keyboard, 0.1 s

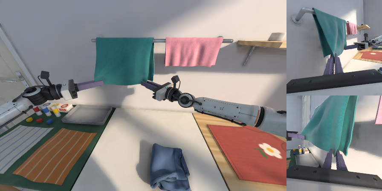R 7 233 523, -70 0 71, 71 0 70, 15. L -230 210 478, 83 0 55, 55 0 -83, 4. Base. Head 6 32. Camera 1316, 0 52 85, 100 0 0

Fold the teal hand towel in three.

R> d1 x7 L> z2
